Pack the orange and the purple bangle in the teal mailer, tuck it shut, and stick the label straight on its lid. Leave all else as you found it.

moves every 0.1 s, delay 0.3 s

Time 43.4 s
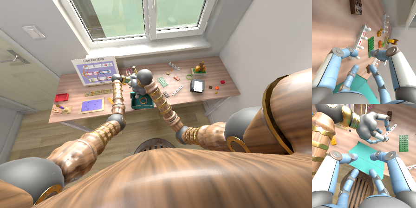C564 R468674365477591535592532477058t500461679i539500679m500539679r461500679e542670279 L473719415577556531510441580056t500538679i538500679m500463679r462500679e441655293

L501499498
R500500499500502501500 L505499493500503500500
R501499499500503502500m500501500 L510499489500507500500
R501499499500505503500 L511499487500508500500
R502499500499507504500 L509499487500507500500
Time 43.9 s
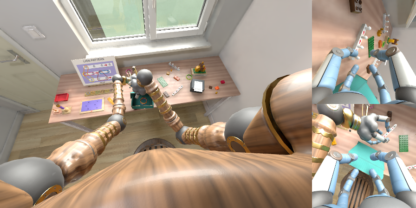C564 R468674365477591535592532476058t500461679i539500679m500538679r461500679e542670278 L475720414577556530511441580056t500538679i538500679m500463679r462500679e442655293

R502498500499507504500 L506499490
R501499499499506503500 L502499494
R500501498500503501500m499502500r501500500 L501499496
R500504496501501498500r502500499 Lm499499500
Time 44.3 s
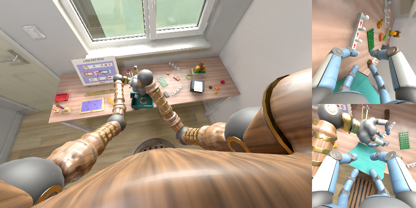C564 R468674366476590535588536469057t500461679i539500679m500538679r461500679e543670278 L478720409579556523519441579056t500538679i538500679m501463679r462500679e442655293

R499509491502500495500r503500499
R498514488503499493500m498503501
R498517487504499492500
R500519487505500493500r502500501
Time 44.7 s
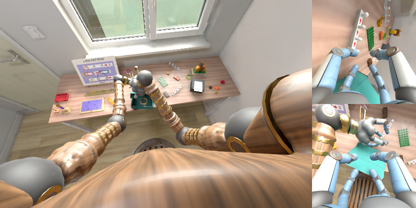C564 R468675364479591536588534466057t500461679i539500679m501538678r460500679e543670277 L479720408580556522519442579056t500538679i538500679m500463679r462500679e442656292

R500522488507501494500m498502501 Lm498498501
R500525488508502495500
R500528489510502495500r502500501 Lm496496501
R500530489512502495500r504499500
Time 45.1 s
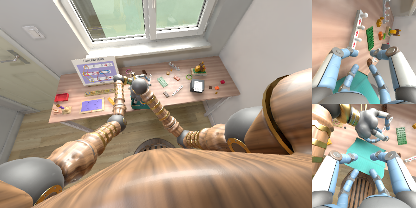C564 R468682358488590541591527469058t500461679i539500679m500539679r461500678e545671270 L479719409580556522519441578054t500538679i538500679m502464678r462500679e442655293

R500531489513503495500r506499499 Lm496496500
R500529491513503497500m498504502 Lm497497500
R500518494509501499500r507498498
R500506498504500500500r508498497
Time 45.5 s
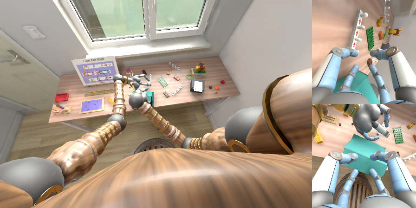C564 R468694353496584555592525469057t500461679i539500679m500537678r458501680e550672259 L479719408580556522520441578056t500538679i538500679m500462679r462500679e442655293

Rm498505502r509498497
Rr509497497 L500500498
R501501501502500502500m497506503r510497496
R502504502505500506500
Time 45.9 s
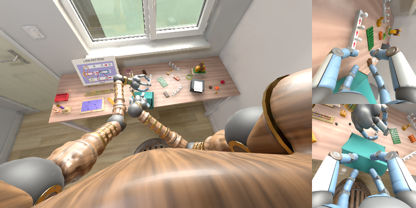C564 R468698352498579561592525470057t500461679i539500679m501537678r458501681e553672255 L479719408580556522519441578057t500538679i538500679m500462679r462500679e442656293

R503507503508499512500r511497496
R504506503507496516500r503499499
R505504502506492516500r496501501 Lm498499500
R506505501506490516500m502500501r494501502
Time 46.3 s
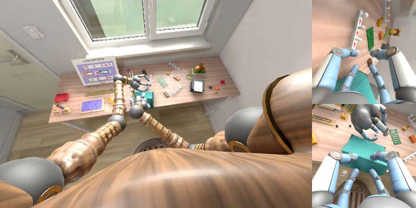C564 R468699352492575565590534471061t500461679i539500679m497542680r467499677e557672249 L479719408580556522519441579057t500538679i538500679m500462679r462500679e442656293

R506507498507490516500m502499500
R505510496510492513500m503499500
R505513495512494511500m503500500e515488467
R504515494513496509500m503501500e504488466
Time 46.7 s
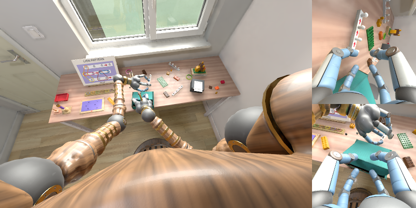C564 R469701352467565568582556486060t500461679i539500679m497541680r462499679e568669234 L479719408580556522520441578057t500538679i538500679m500462679r462500679e442656293

R502514494512498507500m503502501e494490469
R501512494508499504500e490493477
R501511495505500502500
R500509495i499502500 Lm499499501
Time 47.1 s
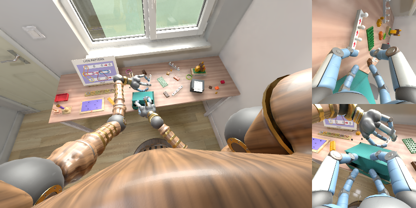C564 R470706351456550575575566499058t500461679i539499679m499539679r462499679e571665223 L478720408580556522519441579057t500538679i538500679m500462679r462500679e441656293

R500507496499500500500e494499497
R499505497493499497500i498502499e496503505 L500498500
R498503497488499493500m501500500 L498497502
R497503498486498492500i497502499 L496496504
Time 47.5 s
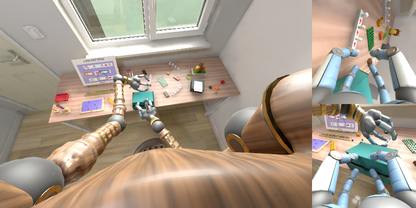C564 R470710349455545577573568502059t500461679i540499679m500540679r462499679e567662214 L479720408580556522519441579057t500538679i538500679m499461679r462500679e442656293

R497505498485498492500 L495495506m501501499
R498509500487499493500m499499499 L495495506
R498512502489499495500i498501500 L495495506
R499512504492499496500i498501500 L496496504
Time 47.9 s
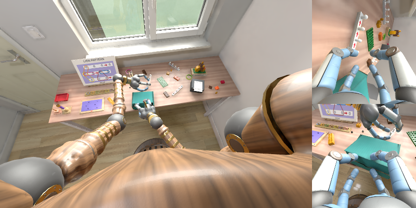C564 R470712348459561568579561493059t500461679i539500679m501539679r462499679e566664219 L477718410580556523519442579057t500538679i538500679m499461680r462500679e441655294

R499511504494499497500 L498497502
R499509503496500498500
R500507501i500501500 L500499499
R500505500
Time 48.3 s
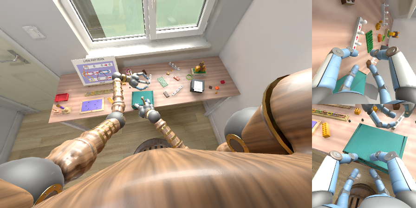C564 R469718349463573557584553486058t500461679i538500679m500539679r462499679e563667228 L476717412580556523519442579056t500538679i538500679m500462679r462500679e441653297

R500503499i501501500
hold
hold
hold
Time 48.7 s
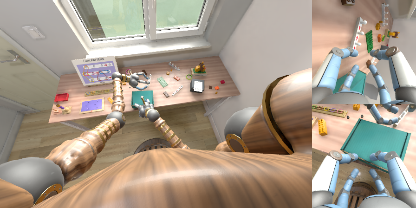C564 R469721349464575556584552484058t500461679i538499679m500539679r462499679e562668231 L475717412580556523519442579056t500538679i538500679m500462679r462500679e440653297

R501490497
R504478495t500503500i498502500m500498500r503501500 L500497500
R515470499501501501500t500508500i493500500m500492500r508501500 L500487502500501500500
R527468504503502502500t500512500i489499500m500489500r512500500e509495489 L499478504501502501500t500498500i497500500m500502500r503500500
R536470508504503502500t500510500i489499500m500489500r511500500e511494486 L498479502503507504500t500492500i491500500m500508500r509500500
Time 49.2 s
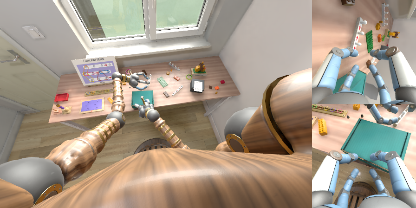C564 R469718348464575556584551484058t500461679i538501678m500539679r462499679e562668229 L475717412580556523519442579056t500538679i538500679m500462679r462500679e440653297

R541473511505504502500t500504499i495499498m500494498r506500498e510494484 L497486499505512507500t500489500i487500500m500512500r512500500
R544480511505504502500t500502500i499500500m500498500r502500500e510492482 L495492496505514508500t500488500i487500500m500512500r513500500
R546486510506505502500t500502499i498500499m500498499r503500499e511491480 L494495494505515508500t500488500i487500499m500512500r513500499
R549493510506505503500t500507497i490500496m500490496r511500496 L495495493506515509500t500495500i493500499m500506500r506500499
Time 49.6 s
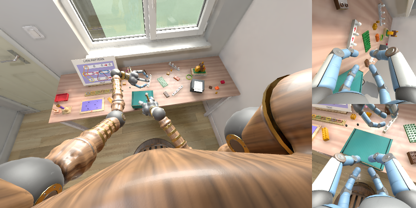C564 R482705351464572560582554484035t500474679i528500679m500528679r473500679e566665222 L475710414579559519527440575046t500533679i533500679m500467679r468500679e440651300

R550499509506505503500t500501501i498500501m500498501r500500501 L496496492506515509500t500495500i495500500m500506500r505500500
R550502509507505502500t500502499i497500499m500497499r503500498 L495495493506515508500t500498499i496500498m500504498r504500498
R550502509507506502500t500497501i504500502m500504502r495500502e514489485 L495496494505515508500t500493496i489500494m500511494r511500494
R550502509506506503500t500498501i502500502e516490489 L496496493505515509500t500499500i497500499m500503499r503500499
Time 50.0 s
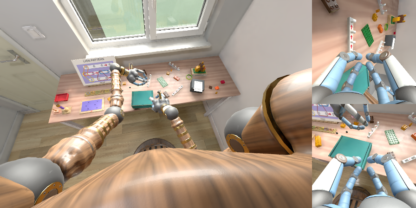C564 R503699356466565568579559483024t500478677i522500676m500521676r480500676e572661213 L472708411573568507551439561023t500521679i519500679m500479679r480500679e438648304

R549502509506505503500i502500502e516491491 L496496493505515509500t500496498i494500497m500506497r506500497
R550502509507505502500e517492493 L495496493506515508500t500493496i490500494m500511494r510500494
R550502508507506502500e519492495 L495495493506515508500t500502502i505500503m500496503r495500503
R549502508507506503500 L496496492505515509500t500502502i503500502m500497502r497499502
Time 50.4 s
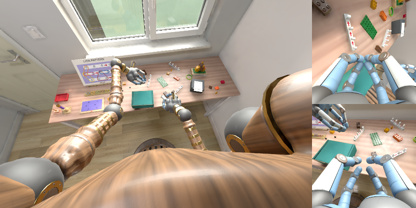C564 R523700360469558575575563483028t500476678i524500678m500524678r477500678e577657208 L470707408566576498568442544010t500516677i512500676m500486676r487500676e438646306

R549501509506505503500 L496496493505515509500m500498501
R549501509506505502500 L495496493506515508500t500501501i504500502m500497502r496500502
R549502509507506502500 L495496492506515508500
R549502509507506503500e528490506 L495496492505515509500
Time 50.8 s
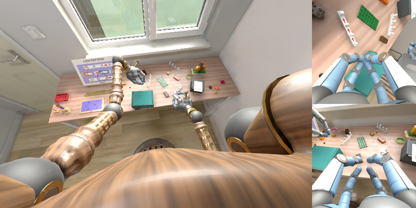C564 R545701365472549583571568483030t500475679i525500679m500525678r476500679e586653205 L468706405554584491583449522012t500516678i514500677m500485677r486500677e437645307

R549502508506505502500e533488509 L496496492505515509500
R548506508505505502500e533488512 L496497492505515508500
R546513508505504502500 L495497492505515508500
R540521507504503501500 L495497492506515508500
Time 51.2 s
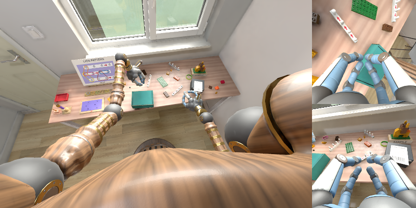C564 R570702370477539589566573485030t500475679i525500679m500525678r476500679e603647208 L465704402538592488592461494015t500517679i517500679m500483679r482500679e437647306

R534526506 L495497492506515508500
R525524504 L495497492505515509500
R517517502 L495496492505515509500
R508509500 L495496492506515508500
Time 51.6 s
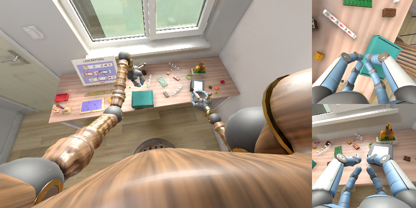C564 R590709374481533592564576486030t500475679i525500679m500525678r476500679e619641217 L462704399523597490592475469015t500517679i517500679m500483679r482500679e437649302

L495497491506515508500
L496497491505513508500
L497497493504511506500
L498499496502507504500
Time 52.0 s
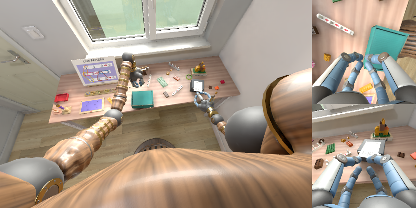C564 R596715375481533593564576486030t500475679i525500679m500525678r476500679e624639221 L460703396510599494586488450015t500517679i517500679m500483679r482500679e436652299

L498499498501503502500
hold
hold
hold
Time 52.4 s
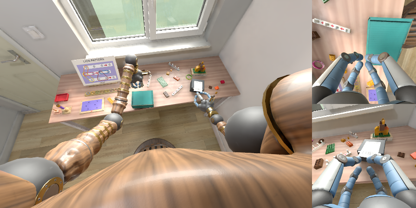C564 R596715376481533593564576486030t500475679i525500679m500525678r476500679e623639221 L458702394500600500577500436015t500517679i517500679m500483679r482500679e436654295

hold
hold
R498499499
hold
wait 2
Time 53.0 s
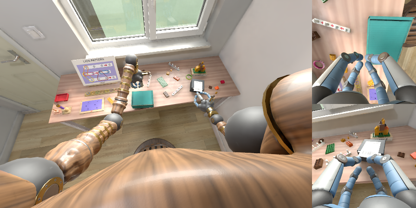C564 R596715375481533593564576486030t500475679i525500679m500525678r476500679e623640221 L458702394500600500576500435015t500517679i517500679m500483679r482500679e436655295

R500502506
R500504514500499500500
R501504519 L499500499
R502503520t500503500i497500500m500498500r502500500
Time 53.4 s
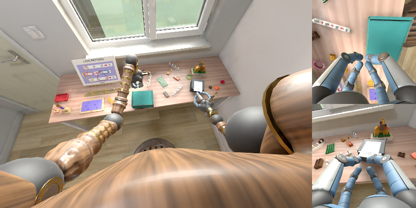C564 R596715376481533593564576486030t500475679i525500679m500525678r476500679e623640221 L458702394500600500576500435015t500517679i517500679m500483679r482500679e436655295

R502501518t500505500i495500500m500496500r504500500
R501499513t500505500i495500500r504500500
R501498506t500505500i494500500m500496500r505500500
R500499501t500505500i494500500m500496500r505500500
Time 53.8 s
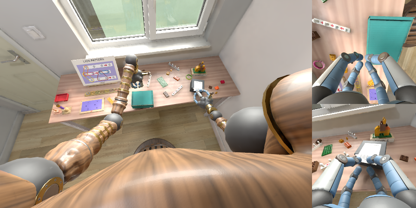C564 R597718385480533592564576487026t500478679i523500679m500523679r477500679e625642231 L458702394500600500576500435015t500517679i517500679m500483679r482500679e436655294

Rt500505500i499500499m500496500r505500500
Rt500505500i500501499m500495500r505500500 L499499499
Rt500505500m500495500r505500500
Rt500501500m500495500r505500500
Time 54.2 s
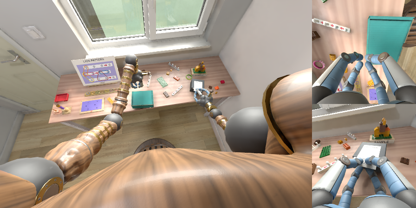C564 R597718387480533592564576486016t500484679i518499680m500519679r482500679e625642233 L458702394500600500576500435015t500517679i517500679m500483679r482500679e436655295

Rt500500499m500495500r506500500
R499497499m500495500r501500499
R498487499m500494500
R495476498m499494500
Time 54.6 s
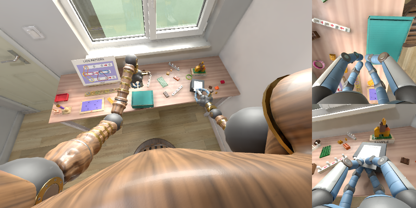C564 R597718387480533592564576486007t500486680i519499679m500513679r487500680e625643233 L458702394500600500576500435015t500517679i517500679m500483679r482500679e436655295

R493468497t500504498i494500497m499493495r509500496
R489464497500499500500t500509495i487500493m499486490r516500492
R481468496500497500500t500511494i486500492m499486489r518500491
R471475494500495500500t500508496i492501496m498488492r513500493
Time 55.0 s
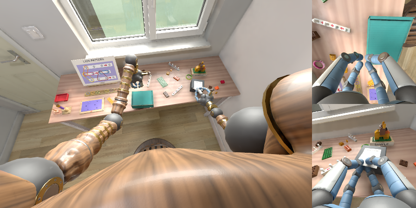C564 R595709387481533592564576486003t500487679i518500678m501510680r488500679e622643227 L458702394500600500576500435015t500517679i517500679m500483679r482500679e435655294

R460485493499493500500i494502497
R453493491498492500500t500507496m498487492r514499492
R449498490498491500500i493502497e501502507
R449499490498490500500t500508495i493502496m498486491r515499491e504502510
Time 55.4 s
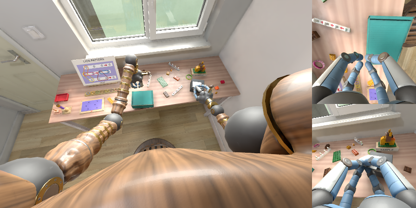C564 R583698385475535590565575489002t500489678i514499676m502510679r490500678e620643223 L458702394500600500576500435015t500517679i517500679m500483679r482500679e436655295

R449500490498490500500i492502496m498485491r516499491e501504511
R448499490498491500500t500510494i490502494m498483489r518499489e499505512
R449499490498491500500i491502495m498483490e498506513
R449499490498491500500i490502494m498483489r518498488
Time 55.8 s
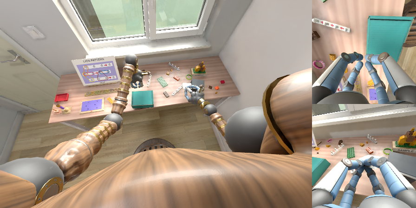C564 R560698381463538585566575496002t500489678i513499677m502510678r490500678e618645225 L458702394500600500576500435015t500517679i517500679m500483679r482500679e436655295

R449499490498492500500i490502495
R449498490498493500500
R448499490498495500500e474517504
R448499490e466519501
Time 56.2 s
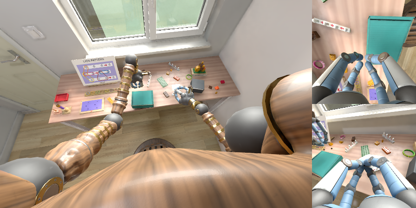C564 R538698377453540578567575502001t500489678i513499676m502510678r491500678e613650228 L458702394500600500576500435015t500517679i517500679m500483679r482500679e436655295

R448499490
R448499489499501500500i491503495m497482489
R448499489499502500500
R448499490500503500500e454513495
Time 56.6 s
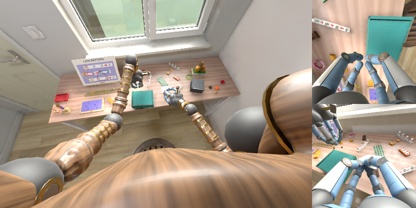C564 R515698373449542576566575503001t500489678i513499677m502510678r491500678e598658227 L458702394500600500576500435015t500517679i517500679m500483679r482500679e436655295

R448500490500504500500e456510496
R448499489500504501500i492503495m497482488r519497488e457509497
R450499490500504501500e459507499
R453500490499504500500e463505500
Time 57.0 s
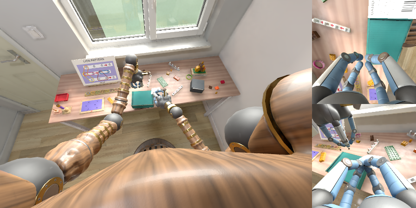C564 R492699369453542578567575500001t500489678i513499677m502510678r491500678e577664224 L458702394500600500576500435015t500517679i517500679m500483679r482500679e436655295

R463498492500503500500e469502500
R475499494t499509494i492504496e475500497
R487499496500500500500e483500497
R495500497e491500498
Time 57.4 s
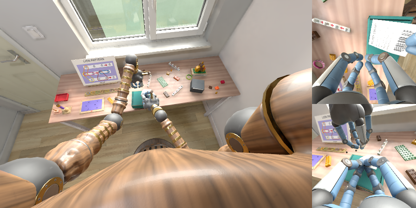C564 R473699366458542581566575495001t500489678i513499676m502509678r491500678e561666223 L459702394500600500576500435015t500517679i517500679m500483679r482500679e437655295

hold
R500500499500500500500
hold
R500499499t499510495i493504497m496482488r520497488
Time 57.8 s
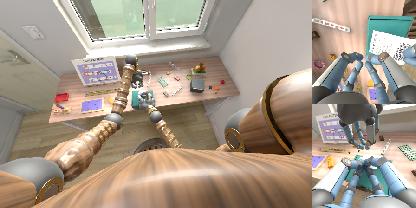C564 R469698365459542581566575495001t500489677i513499676m502509678r491500678e556666221 L459702394500600500576500435015t500517679i517500679m500483679r482500679e436655295

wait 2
Rt499510494i493505496m498483489r520496487
R501500499
hold
R501499499
hold
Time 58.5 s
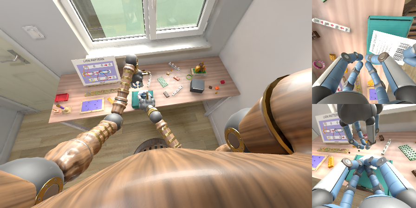C564 R469698365459542581566575495001t500489678i513499677m502509678r491500678e556665221 L459702394500600500576500435015t500517679i517500679m500483679r482500679e436655295

hold
R500503497500497502500t499509494r520496486e505500501 L500499499500501500500
R499506494500494505500e512500502 L501499499500502500500
R500510492500493505500e517501504 L502500499
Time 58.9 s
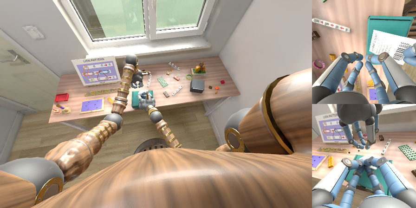C564 R469698365459542581566575495001t500489678i513499677m502510678r491500678e556665221 L459702394500600500576500435015t500517679i517500679m500483679r482500679e436655295

R500512493500494504500 L503501499
R500511495500496503500 L505503497
R500510497 L505506493
R500509496499500500500 L507509489
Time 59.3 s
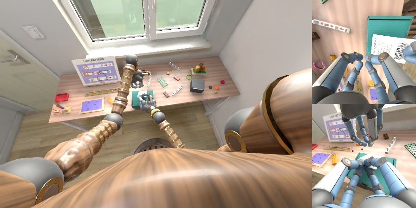C564 R469702363450540577562579500001t500489678i513499677m502509678r491500678e560665221 L459702394500600500575500434015t500517679i517500679m500483679r482500679e436654295

R500507495498500500500t499509495i494505497m497482489 L509511485
R500507495497500500500 L511512481
R500507496497500499500 L511512479
R500506497497500499500 L510513481
